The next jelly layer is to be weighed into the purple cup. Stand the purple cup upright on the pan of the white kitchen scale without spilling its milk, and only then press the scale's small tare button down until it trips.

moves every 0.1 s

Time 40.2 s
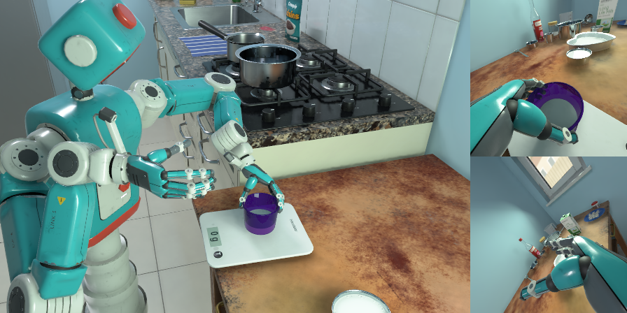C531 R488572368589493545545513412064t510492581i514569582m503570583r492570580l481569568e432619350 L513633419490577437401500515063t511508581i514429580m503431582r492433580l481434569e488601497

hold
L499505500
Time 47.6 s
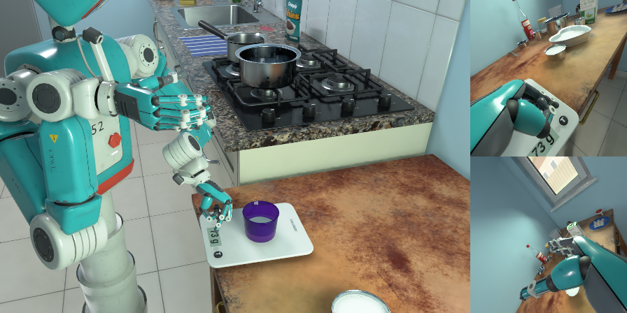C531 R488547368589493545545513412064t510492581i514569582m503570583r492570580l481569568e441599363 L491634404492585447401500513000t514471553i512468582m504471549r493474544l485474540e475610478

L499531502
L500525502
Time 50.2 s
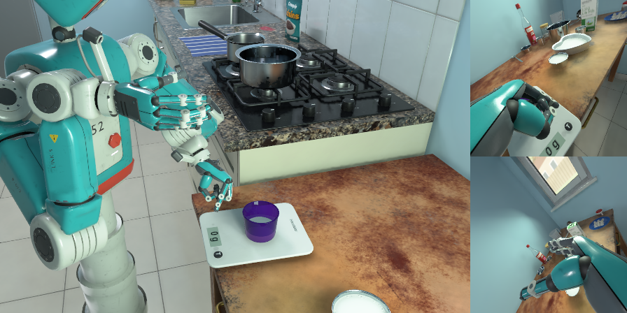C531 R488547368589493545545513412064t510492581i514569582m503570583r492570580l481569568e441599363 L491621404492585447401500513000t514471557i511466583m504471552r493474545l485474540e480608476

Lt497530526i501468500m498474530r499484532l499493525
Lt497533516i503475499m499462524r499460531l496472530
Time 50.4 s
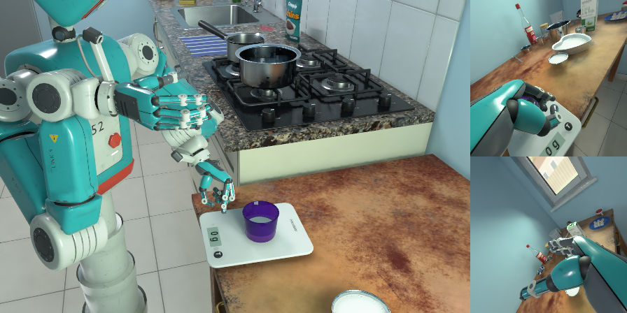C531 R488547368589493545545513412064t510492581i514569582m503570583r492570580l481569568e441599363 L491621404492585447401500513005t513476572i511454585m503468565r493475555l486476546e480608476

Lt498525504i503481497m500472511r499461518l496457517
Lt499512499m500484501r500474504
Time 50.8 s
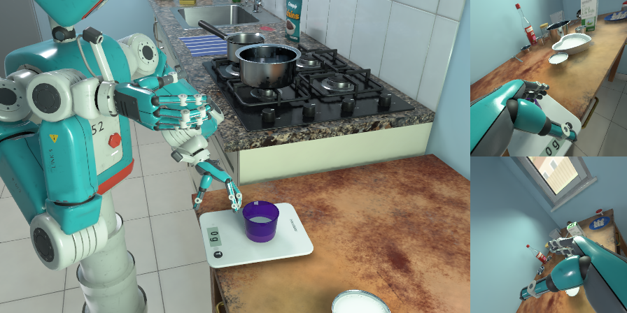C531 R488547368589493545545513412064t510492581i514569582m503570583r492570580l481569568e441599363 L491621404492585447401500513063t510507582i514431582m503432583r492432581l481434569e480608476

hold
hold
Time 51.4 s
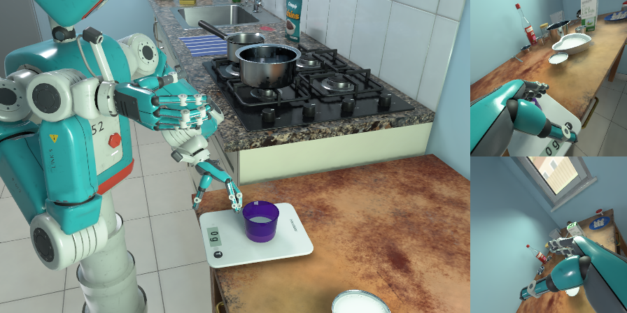C531 R488547368589493545545513412064t510492581i514569582m503570583r492570580l481569568e441599363 L491621404492585447401500513063t510508581i514430582m503430583r492430580l481431567e480608476

hold
hold
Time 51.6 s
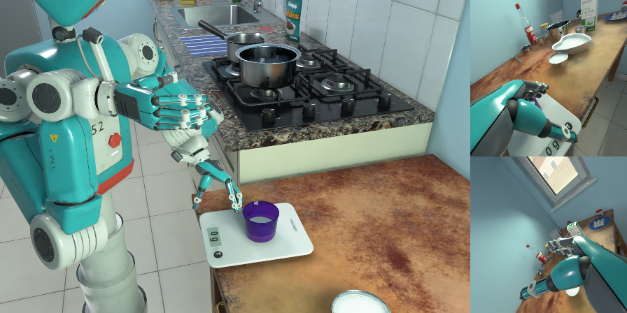C531 R488547368589493545545513412064t510492581i514569582m503570583r492570580l481569568e441599363 L491621404492585447401500513063t510508581i514430582m503430583r492430580l481431567e480608476

done
